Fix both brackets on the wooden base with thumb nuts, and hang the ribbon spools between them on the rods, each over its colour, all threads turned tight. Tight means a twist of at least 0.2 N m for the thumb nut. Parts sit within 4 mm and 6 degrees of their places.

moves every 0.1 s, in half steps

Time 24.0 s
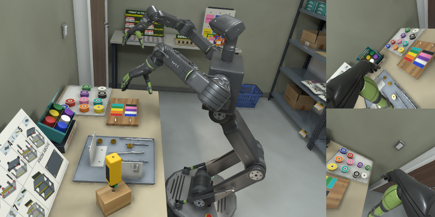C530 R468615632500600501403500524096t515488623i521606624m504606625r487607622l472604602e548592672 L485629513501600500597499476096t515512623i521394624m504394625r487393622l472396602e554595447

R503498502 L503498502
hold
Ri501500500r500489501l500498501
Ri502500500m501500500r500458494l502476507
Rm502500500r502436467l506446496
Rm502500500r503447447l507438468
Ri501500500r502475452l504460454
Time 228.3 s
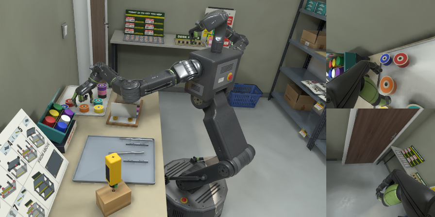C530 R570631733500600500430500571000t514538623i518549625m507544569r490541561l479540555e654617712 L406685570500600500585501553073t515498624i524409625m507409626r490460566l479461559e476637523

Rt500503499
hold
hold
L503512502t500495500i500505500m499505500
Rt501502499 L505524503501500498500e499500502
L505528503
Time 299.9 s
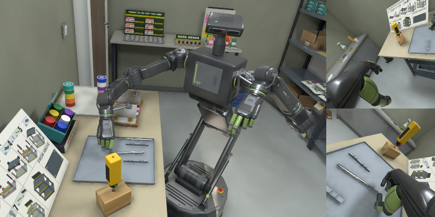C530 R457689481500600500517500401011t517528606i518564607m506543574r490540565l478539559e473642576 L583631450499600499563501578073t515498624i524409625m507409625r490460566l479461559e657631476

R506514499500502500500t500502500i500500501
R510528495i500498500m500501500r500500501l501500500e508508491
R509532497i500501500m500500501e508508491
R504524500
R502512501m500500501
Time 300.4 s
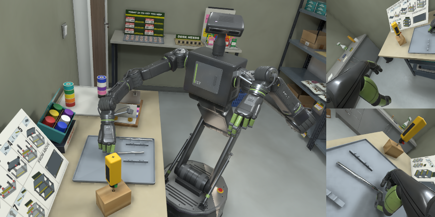C530 R458696480500600500516500401009t517530606i518564607m506543575r490540566l479539559e474644575 L583631450499600500563501578073t515498624i524409625m507409625r490460566l479461559e657631476

R501504503
R501498503
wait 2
R501498503
R501500503
R501502503
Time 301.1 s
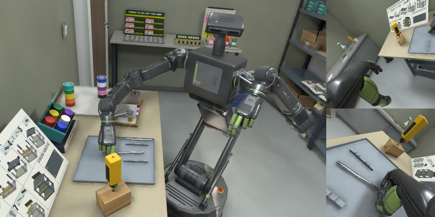C530 R459697480500600500516500401009t517530606i518564607m506544575r490540566l479539559e474645575 L583631450499600499563501578073t515498624i524409625m507409625r490460566l479461559e657631476

R501504503
R501504503498502499500
R500504504
R500504504
R501504503
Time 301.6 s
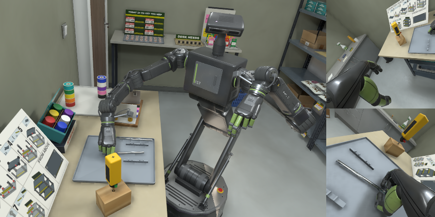C530 R459698480500600500515500401009t517530606i518564607m506544575r490540566l479539559e475646575 L583631450499600499563501578073t515498624i524409625m507409625r490460566l479461559e657631476

R501504503
R501504503
R501506503i500500501
R501498503
Rt501499501
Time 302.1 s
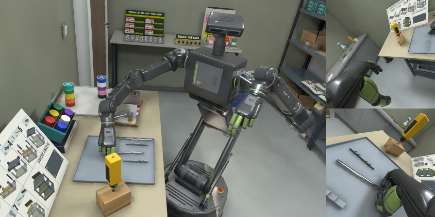C530 R459699480500600499515499401009t517530606i518564607m506544575r490540566l479539559e475646574 L583631451499600499563501578073t515498624i524409625m507409625r490460566l479461559e657631476

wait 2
Ri499501501
hold
Rt499505500i500495501
Rt500505500i501495500
R500500504
